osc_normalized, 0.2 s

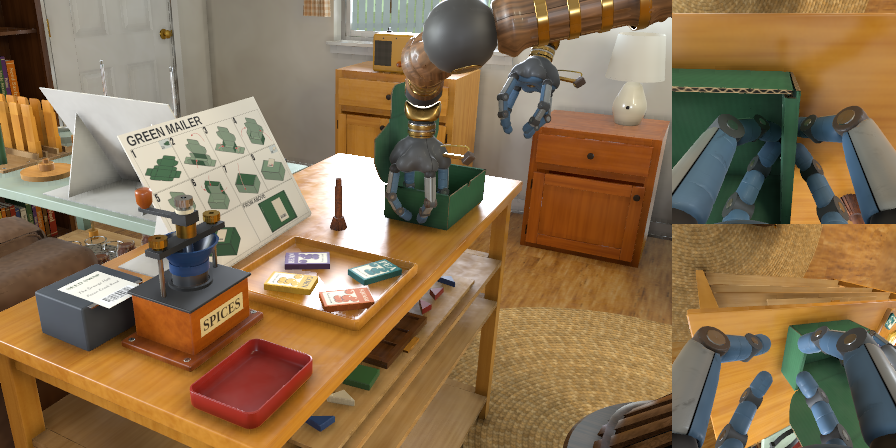R 554 -271 169, 9 49 -87, 62 66 43, 50, tips 0 -35 179, 35 0 179, 0 35 179, -34 0 178. L 676 71 25, 0 0 -100, -71 71 0, 20, tips 0 24 175, 16 -1 175, 2 -16 175, -23 0 175. Base. Camera 165 1340 537, 46 -81 -37, -87 -50 0

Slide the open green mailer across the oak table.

[0.000, 0.000, 0.000, 0.000, 0.000, 0.000, 0.49, 0.000, 0.000, 0.000, 0.000, 0.000, 0.000, 0.000, 0.000, 0.000, 0.000, 0.000, 0.000, 0.000, 0.000, 0.000, 0.000, 0.000, 0.000, 0.49, 0.000, 0.055, 0.013, 0.095, 0.006, 0.018, -0.009, -0.117, 0.019, -0.056, 0.003, 0.019, 0.000, 0.000, 0.000]
